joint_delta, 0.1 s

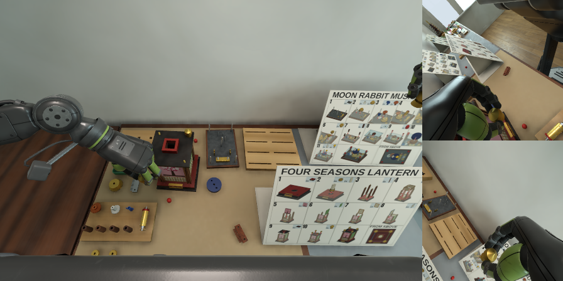R joints 94 95 -58 115 106 -85 1, 352 -395 455, 0 0 -100, 92 40 0, 18, tips 15 28 124, 24 61 126, 6 61 126, -10 43 56, -22 42 51. L joints 99 71 -110 131 116 -55 -54, 282 173 244, -2 0 -100, 21 98 -1, 18, tips 15 -28 125, 25 -60 126, 6 -61 125, -10 -43 56, -22 -42 51. Torso joints 473. Base. Head 0 55. Camera 93 -1 681, 57 0 -82, 0 -100 0

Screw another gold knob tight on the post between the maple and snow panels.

R500500500500500500500485t501512497i499494498m500494498r500500500l501499501 L510508506495474526589485t502488497i498507498m500504499r500500500l501501500 B500500500 E499499
